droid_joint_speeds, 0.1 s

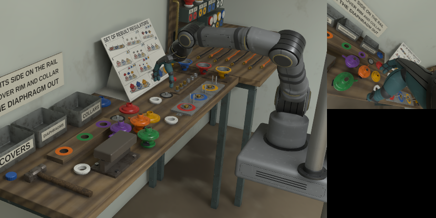R joints 82 -37 82 107 24 46 22, 485 98 245, 0 -1 -100, 91 -41 0, 66, tips 13 0 105, 20 79 105, 5 78 105. Torso joints 521. Base. Camera -170 1465 850, 39 -82 -42, -89 -45 4

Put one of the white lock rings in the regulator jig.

[0.30, -0.46, 0.41, -0.71, 0.11, 0.46, 0.61, 0.18, 0.000, 0.000, 0.000, 0.000, 0.000, 0.000, 0.000, 0.000, 0.000, 0.000, 0.000, 0.000, 0.00]
